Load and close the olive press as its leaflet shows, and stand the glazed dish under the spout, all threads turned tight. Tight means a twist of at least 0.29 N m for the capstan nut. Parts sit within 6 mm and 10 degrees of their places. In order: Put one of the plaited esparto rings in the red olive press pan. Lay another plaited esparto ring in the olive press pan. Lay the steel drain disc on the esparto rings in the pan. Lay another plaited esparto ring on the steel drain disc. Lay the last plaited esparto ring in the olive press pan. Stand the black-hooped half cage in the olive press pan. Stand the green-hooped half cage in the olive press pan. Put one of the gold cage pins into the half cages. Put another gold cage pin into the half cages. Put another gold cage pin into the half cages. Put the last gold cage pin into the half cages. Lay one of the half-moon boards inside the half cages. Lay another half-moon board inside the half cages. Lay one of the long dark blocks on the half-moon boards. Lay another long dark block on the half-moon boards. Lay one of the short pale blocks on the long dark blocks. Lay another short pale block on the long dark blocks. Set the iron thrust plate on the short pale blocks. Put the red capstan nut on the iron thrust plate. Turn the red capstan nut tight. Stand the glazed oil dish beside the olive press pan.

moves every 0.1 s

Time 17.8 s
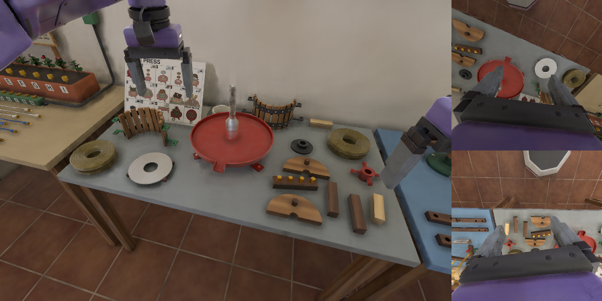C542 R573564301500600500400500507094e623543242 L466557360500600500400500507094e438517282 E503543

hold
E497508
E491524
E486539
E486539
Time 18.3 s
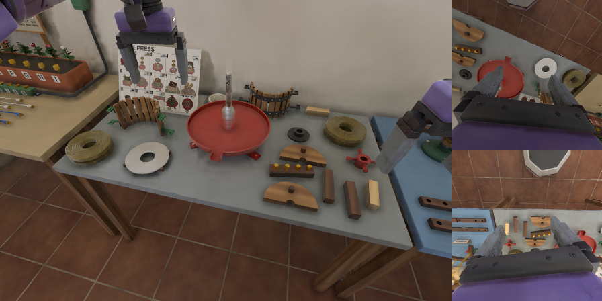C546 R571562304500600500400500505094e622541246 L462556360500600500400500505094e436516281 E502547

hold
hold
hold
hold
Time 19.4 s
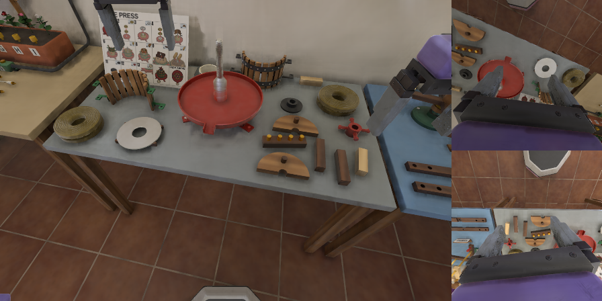C552 R568560308500600500400500501094e622539252 L458553360500600500400500501094e435514281 E500552

R500471499e499472500 L500470499e501475500
R500468499e498471499 L500468499e501475501
R500470500e499472500 L500471500e501475501
R500474500e500474500 L500475500e500475500
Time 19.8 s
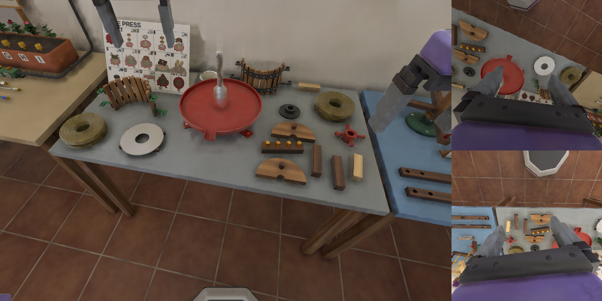C552 R569559308500600500400500501094e621538252 L458552360500600500400500501094e435514281 E500552

R500475500e500475500 L500475500e500475500
R500476500e500475500 L500475500e500475500
R499475500e500475500 L500475500e500475500
R499475500e500475500 L500476500e500475500
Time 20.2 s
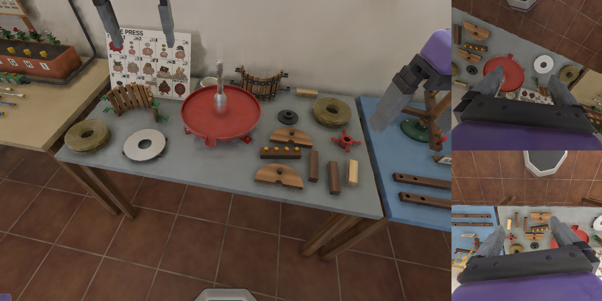C552 R568559308500600500400500501094e621538252 L458552360500600500400500501094e435514281 E500552

R500475500e500475500 L499475500e500475500
R500478500e501477500 L499478500e499474499
R500484500e503482501 L500484500e498476499
hold
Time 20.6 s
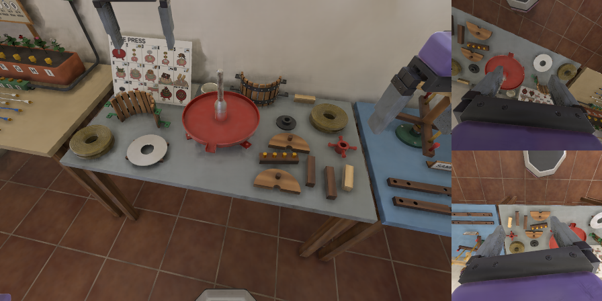C552 R568560308500600500400500501094e621539252 L458553360500600500400500501094e435514281 E500552

hold
hold
hold
hold
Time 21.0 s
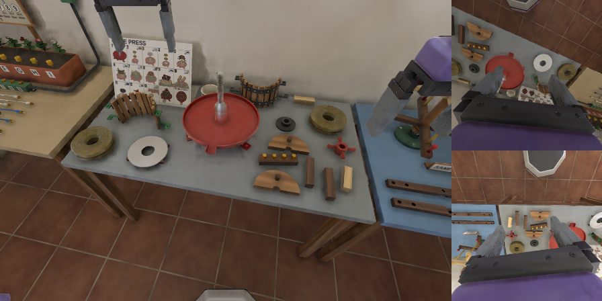C552 R568561308500600500400500501094e622540252 L458554360500600500400500501094e434514281 E500552

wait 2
R499500499
R497501498499501502500
R493502496498502504500
R489503495497503507500
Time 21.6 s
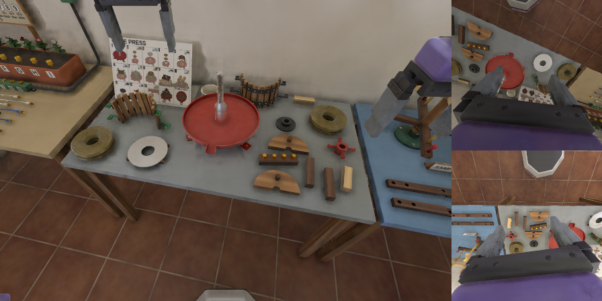C552 R567561307498600499400498502094e622540252 L458554360500600500400500501094e434514281 E500552

R484504493496504509500
R481504492495505511500
R477504491494506513500
R473503490492507515500e502503498
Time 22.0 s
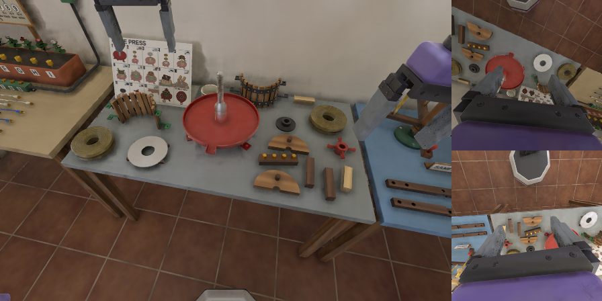C552 R561563304485599494401486509094e623542252 L458554360500600500400500501094e434514281 E500552

R469502489491508517500e502503497
R466499489490509519500e503505497
R463497489490511522500e504508498
R461493491489512524500
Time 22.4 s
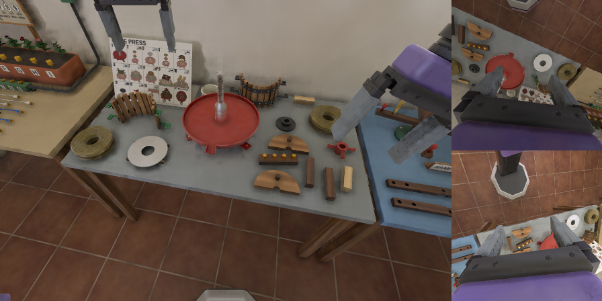C552 R549563301463592486408466522094e623543252 L458554360500600500400500501094e435514281 E500552

R459489493488514525500
R458485496487515526500
R458481499486517528500
R460476503485518529500
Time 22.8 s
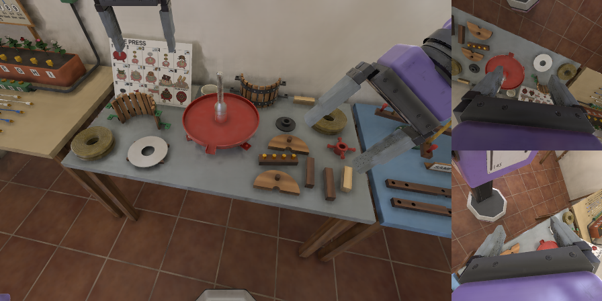C552 R535558299434573483428445543094e625546251 L458554360500600500400500501094e434514281 E500552

R463472508484519530500
R467468514483521531500
R472466521482523531500e504511495
R478464527481524532500e505512493
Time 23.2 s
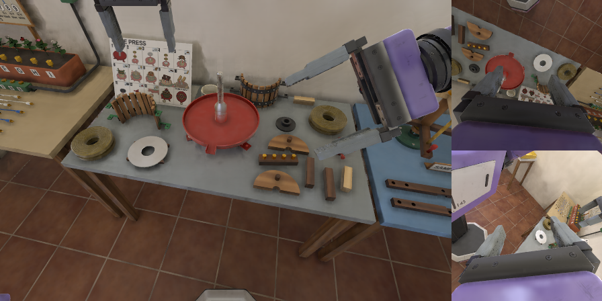C552 R522548304410542491464437569094e627551250 L458554360500600500400500501094e434514281 E500552

R485464533480525532500
R493466539480527532500
R503470545478529531500
R512475550477530530500
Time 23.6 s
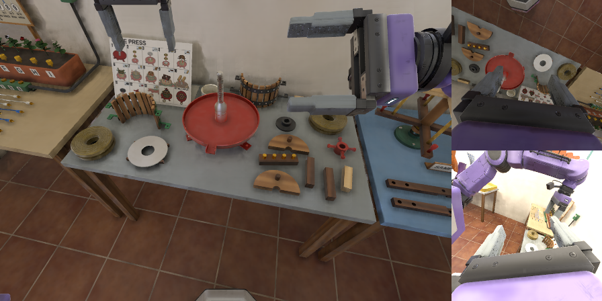C552 R519535316401506516512452587094e628554248 L458554360500600500400500501094e435514281 E500552

R521481553476531530500
R529487555476532530500
R537495555474533529500
R544502554472533527500
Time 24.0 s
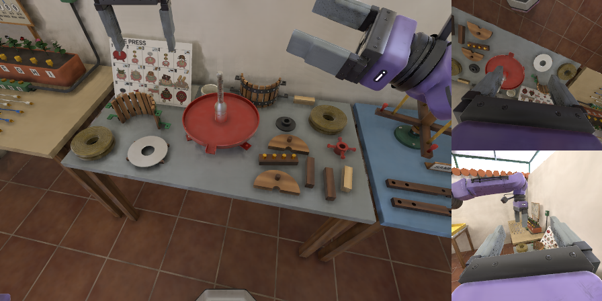C552 R528530335417482553555490583094e629559247 L458554360500600500400500501094e435514281 E500552

R549510551471533526500e502505496
R553519546469533525500e501504498
R554529540467533523500e501505501
R554538532465533521500
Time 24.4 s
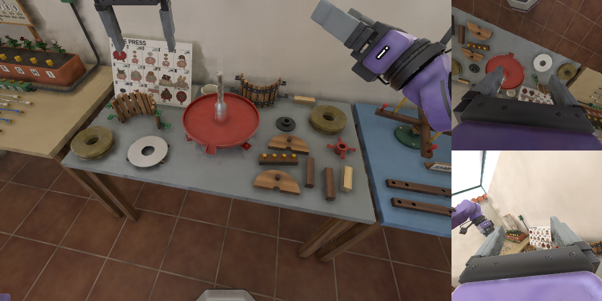C552 R546535352451487586578537550094e630561246 L458554360500600500400500501094e434514281 E500552

R552547522464532518500
R548553511463530515500
R544558500463527510500
R541561489462524505500e499498503
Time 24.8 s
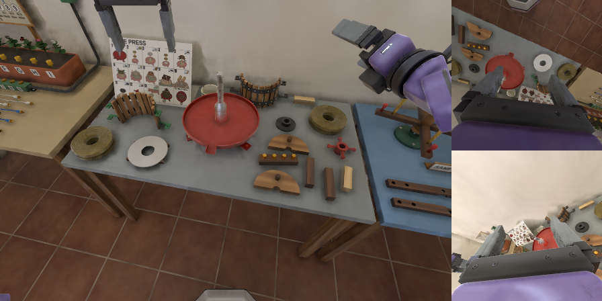C552 R563553357484522596577564499094e630560246 L458554360500600500400500501094e434514281 E500552

R538561479462520499500e500502503
R536560471461515493500e500502503
R533556464462509489500e500503502
R530550459462502486500e501504500
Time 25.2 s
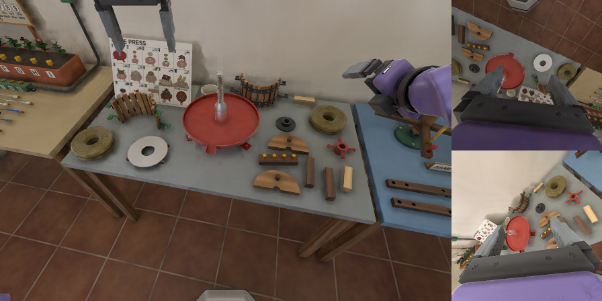C552 R576574348504562578575550456094e630562247 L458554360500600500400500501094e434514281 E500552

R526544457464496486500e501507500
R522536459467491488500
R517530461470488491500
R514523463473486493500
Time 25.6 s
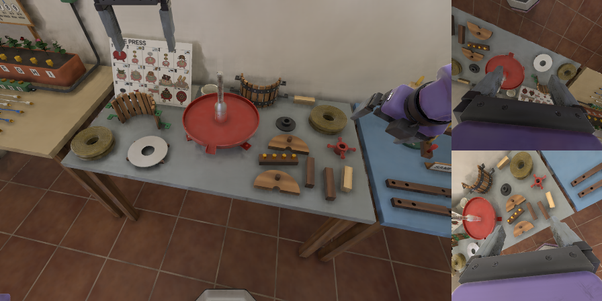C552 R584588334510587548584518449094e630564245 L458554360500600500400500501094e434514281 E500552

R511519465475486495500
R508515468478486497500
R506512470480486499500
R505509473482487500500
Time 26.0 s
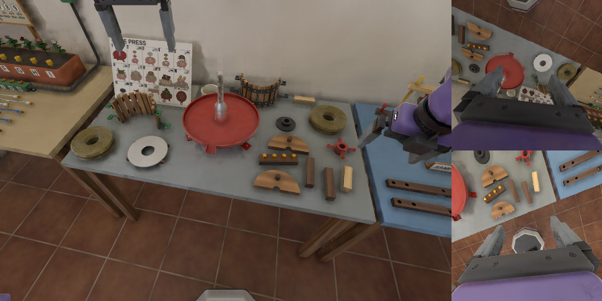C552 R587594322508597524592502462094e631566244 L458554360500600500400500501094e434514281 E500552

R503507475484488501500
R502505478487489502500
R501504481489491503500
R501502485491493503500
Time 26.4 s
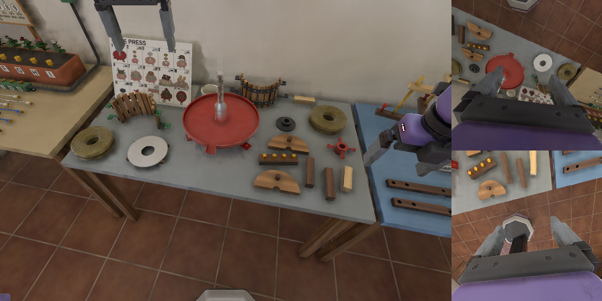C552 R588596314503600508597499475094e631567243 L458554360500600500400500501094e434514281 E500552

R500502488492494502500
R500501491494495502500
hold
R500500497
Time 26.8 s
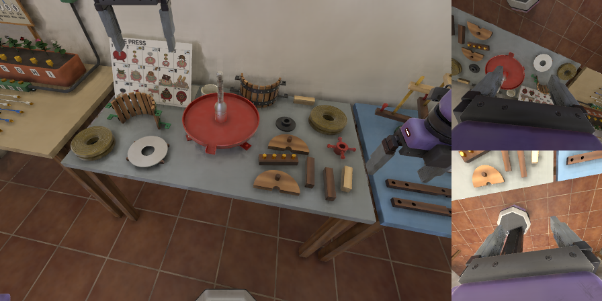C552 R588597310500600500598500481094e631568242 L458554360500600500400500501094e434514281 E500552

hold
hold
hold
hold
L501500500500500499500
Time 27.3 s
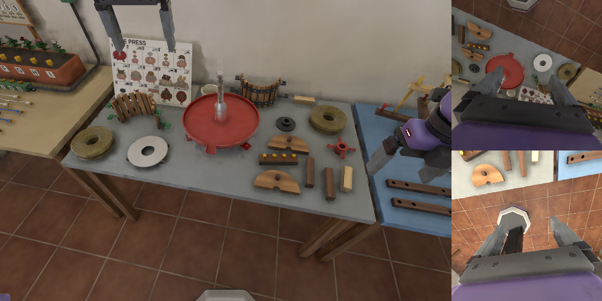C552 R588597310500600500598500481094e631568242 L458554360500600500400500501094e434514281 E500552

L504501500500499497500
L509503501501498494500
L514504501501497490500
L519504502501496487500
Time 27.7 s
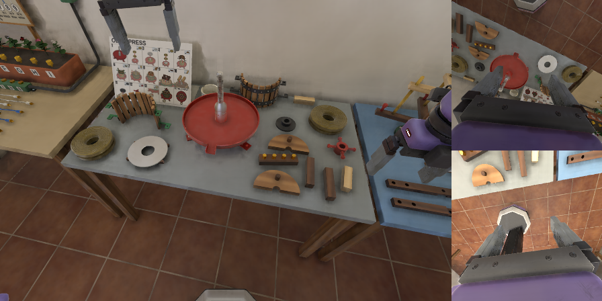C552 R588597310500600500598500481094e631568242 L462555360508600501400508499094e433514281 E500552

L524503502501495484500
L528503502501493481500
L533501503501492478500
L536496503501490474500
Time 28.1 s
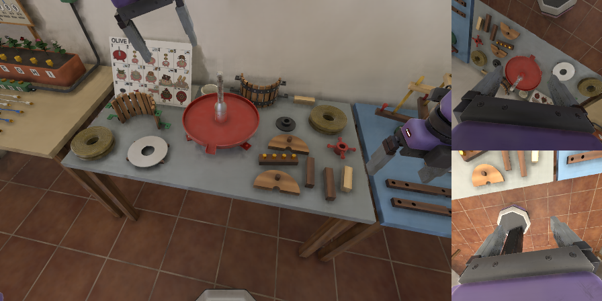C552 R588597310500600500598500481094e631568242 L472556361531595503405531491094e430514280 E500552

L540491504500489471500e479501497
L540486504500487469500e476502497
L541480505499485467500e475503496
L539474506498483466500e475503494
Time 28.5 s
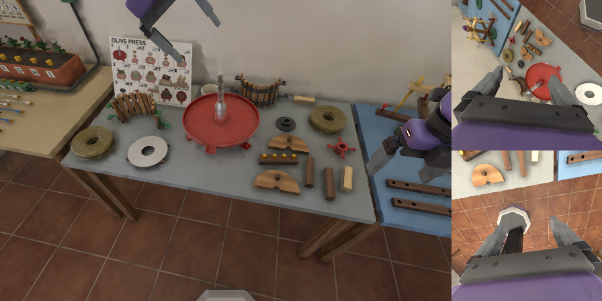C552 R588597310500600500598500481094e631568242 L487551363563577510426563476094e423514279 E500552

L536467507496481464500e474503494
L531461508494479463500e473504493
L525457509493477462500e471505492
L517454510491476461500e470506491
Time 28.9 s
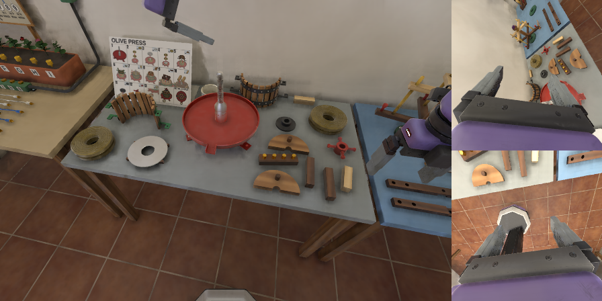C552 R588597310500600500598500481094e631568242 L498537365586545525468584456094e414515277 E500552

L508453510489475461500e469508491
L499454511487474462500e469509490
L490458510484473463500e469511489
L482464508482473465500e469512489
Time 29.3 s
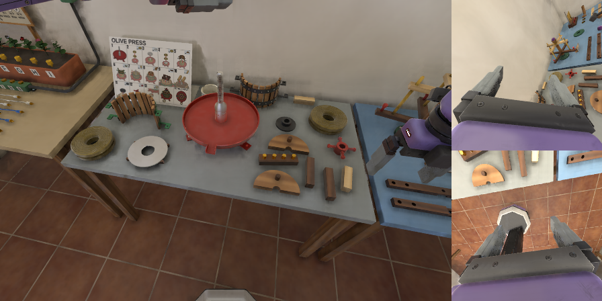C552 R588597310500600500598500481094e631568242 L497522369587511549523577440094e403518274 E500552

L474473506480473466500
L469481502478473468500
L464492498476473470500
L461501493474474472500e472516485
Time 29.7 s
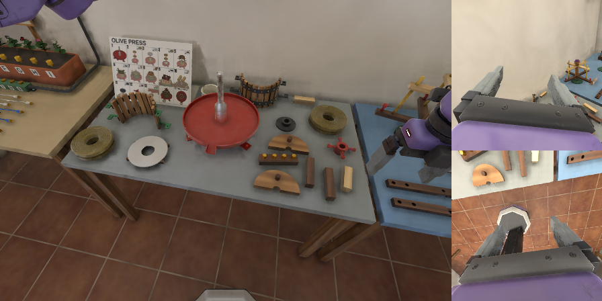C552 R588597310500600500598500481094e631568242 L486516370568498574568541439094e393523269 E500552

L460512487472474475500e473518485
L460521481471475478500e475518485
L460531475470476481500e476519485
L458539471471477484500e477521486
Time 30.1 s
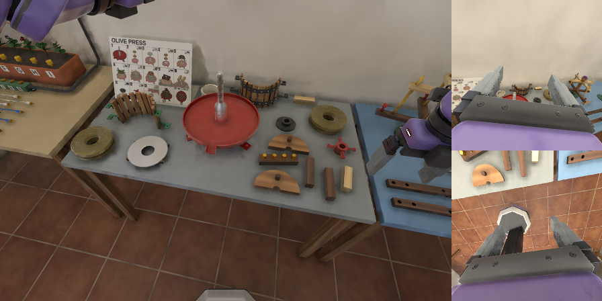C552 R588597310500600500598500481094e631568242 L472524363544512589590500456094e383530264 E500552

L456546469471477488500e478522487
L453551469471477492500e480524489
L450556469470478497500e482525491
L446560471470480500500e483528492
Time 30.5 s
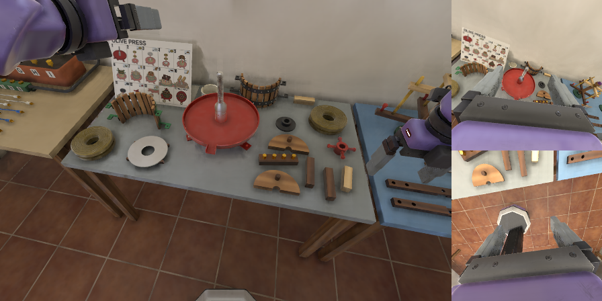C552 R588597310500600500598500481094e631568242 L457539353524537590596481481094e375539260 E500552

L444562472469482504500e483529492
L442564472468485506500e486529493
L442564471468488508500e488529493
L445562469467491508500e489529493
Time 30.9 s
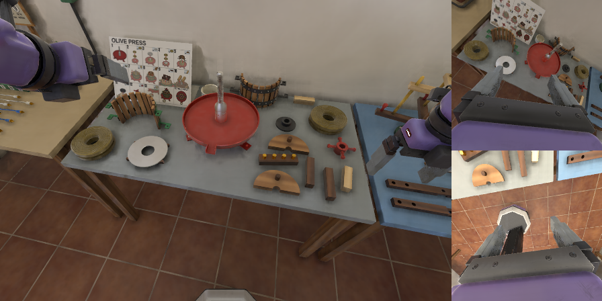C552 R588597310500600500598500481094e631568242 L434564342504572570599487509094e369550257 E500552

L449559467467493507500e490528492
L454554465468495505500e492524490
L460549464469497504500e493522490
L466543464472499502500
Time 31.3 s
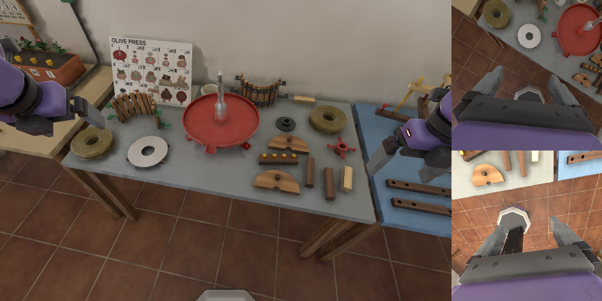C552 R588597310500600500598500481094e631568242 L419583329496592538599498517094e366560253 E500552

L472537465474500500500
L477530468477500499500
L482524471480500498500
L487519475483501498500
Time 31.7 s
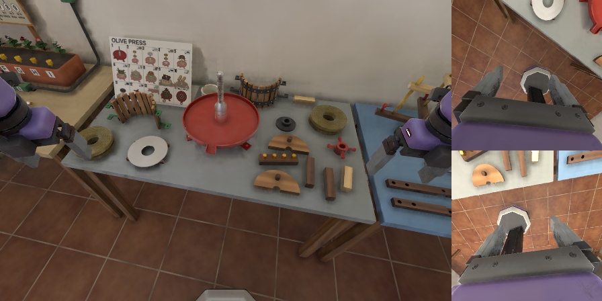C552 R588597310500600500598500481094e631568242 L411593318497599512599500517094e364565248 E500552

L490514480487501497500
L493510485490500498500
L496506490493500499500
L498503495
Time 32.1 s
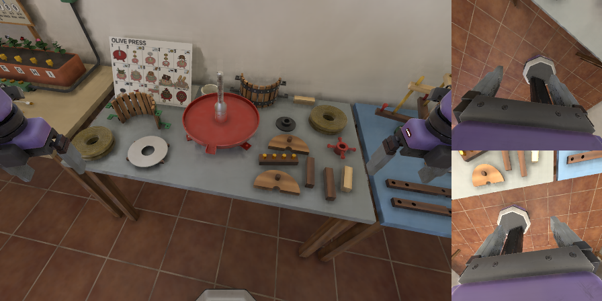C552 R588597310500600500598500481094e631568242 L408597312500600501599500516094e364568246 E500552

hold
R500500500 L500500500500500500500
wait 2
B500500502
B499500509
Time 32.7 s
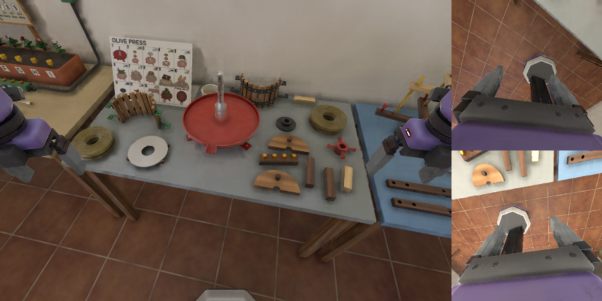C552 R588597310500600500598500481094e631568242 L408597312500600500599500516094e364568246 E500552

B498500522
B497500537
R498499500 L498500499 B497500550
B496500561
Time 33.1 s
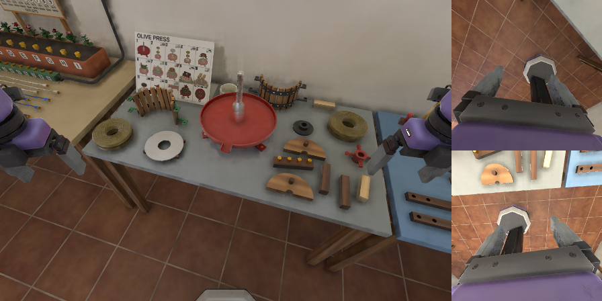C552 R588597310500600500598500481094e631568240 L408597312500600500599500516094e364568249 E500552

R498499501500499500500 L498500499 B495500570
L499500499 B494500576
B494500579
B494500580
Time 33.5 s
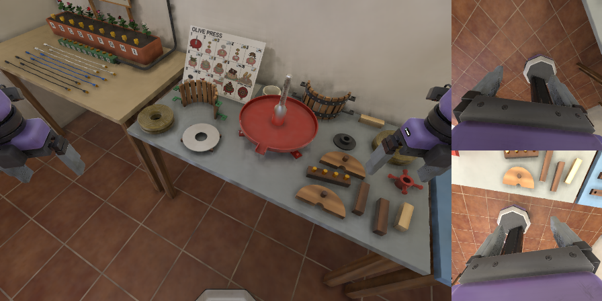C552 R588597310500600500598500482094e632567239 L408597312500600500599500516094e364568250 E500552

R500500500 B494500578
B494500574
B495500566
B496500556
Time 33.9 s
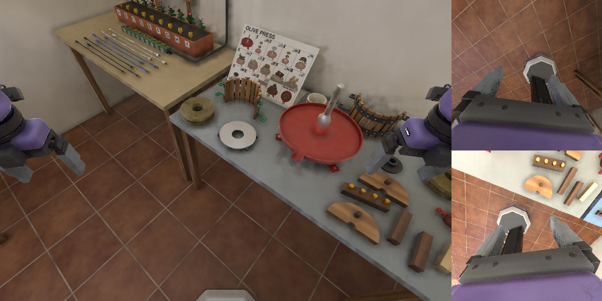C552 R588597310500600500598500482094e632567240 L408597312500600500599500516094e364568249 E500552

L501500500 B497500544
B497500531
R501501499 B498500516
R502500498500501500500 L502500501 B502500504
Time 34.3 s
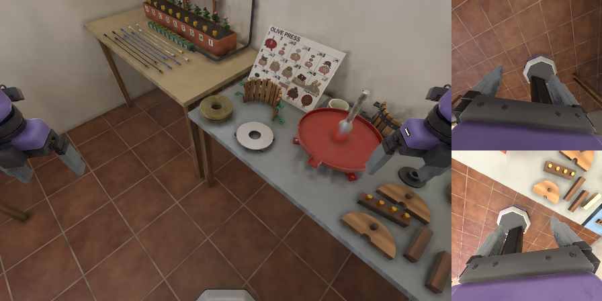C552 R588597310500600500598500482094e631567243 L408597312500600500599500516094e364568246 E500552

B510500498
B519500496
B529500494
B538500492
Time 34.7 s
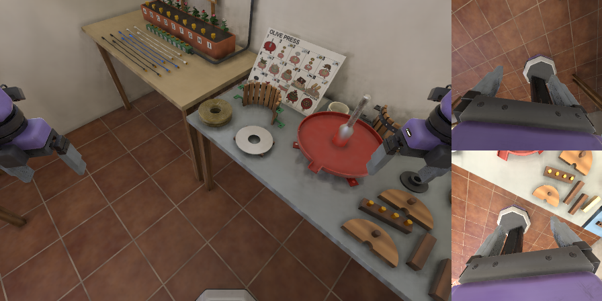C552 R588596310500600501598500481094e631568241 L408597313500600500599500516094e364568245 E500552

B547499491
B555499490
B561499490
B566499491
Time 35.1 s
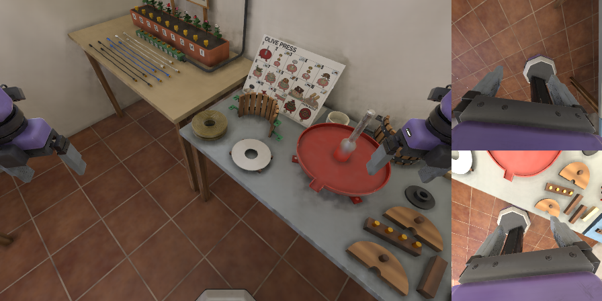C552 R588597310500600500598500481094e631568240 L408597312500600500599500516094e363568243 E500552

R500501502 B570499490
B573499489
B574499489
B574499489
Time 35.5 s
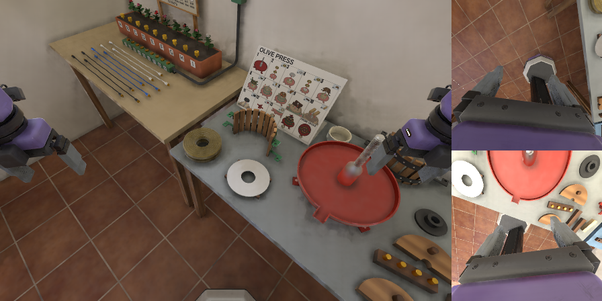C552 R588597310500600500598500481094e631568239 L408597312500600500599500516094e364568242 E500552

B573499490
B570499490
B565499490
B559500492
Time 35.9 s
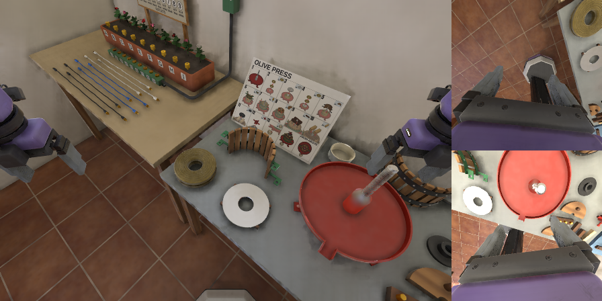C552 R588597310500600500598500481094e631568239 L408597312500600500599500516094e364568242 E500552

B552500493
B545500493
B537500493
B527500495
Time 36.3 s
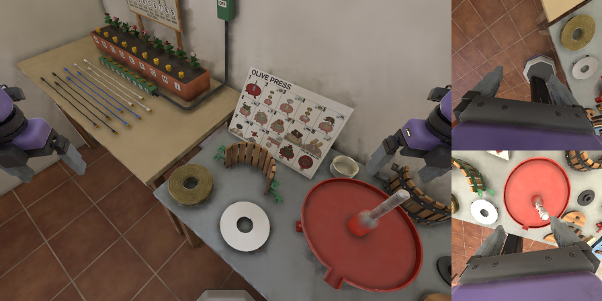C552 R588597310500600500598500481094e631568240 L408597312500600500599500516094e364568244 E500552

B517500497
hold
hold
hold
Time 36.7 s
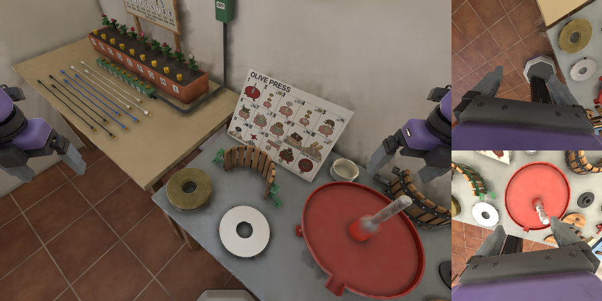C552 R588597310500600500598500481094e631568242 L408597312500600500599500516094e364568246 E500552

R491505503500503500500 L504507502500494500500 B501500500
R481511510500506500500 L509516509500487500500
R466520517500510500500 L515528517500477500500
R456525521500514500500 L519535520500470500500
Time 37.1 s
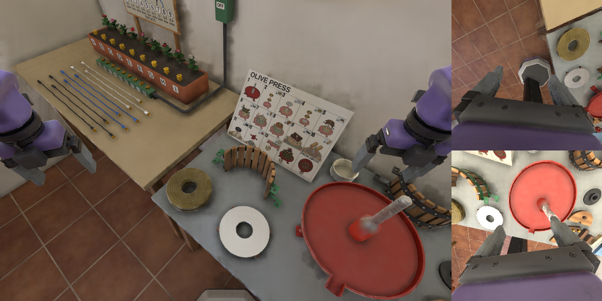C552 R581601313500600500596500473094e630564246 L412603315499600500594501534094e364567248 E500552

R448529521500516500500 L523540521500465500500
R445530522500517501500 L525542521501463499500
R444531524501517501500 L526544523501462499500
R444532525501518501500 L526545524501462499500
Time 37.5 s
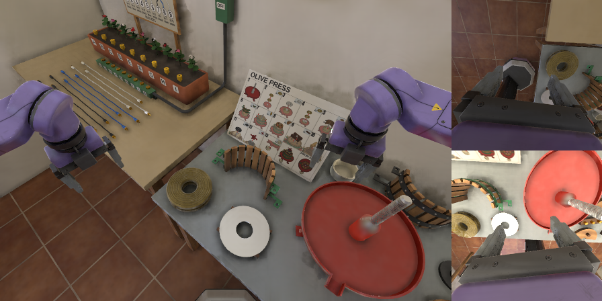C552 R562612322501600500589499454094e624556263 L421618323500600500570501571094e366564258 E500552

R443532525501518501500 L526545524501462499500
R443532524501518501500 L526544524501461500500
R443531524501517501500e462508550 L526544523501461500500
R443531524501517501500 L526544523501461500500
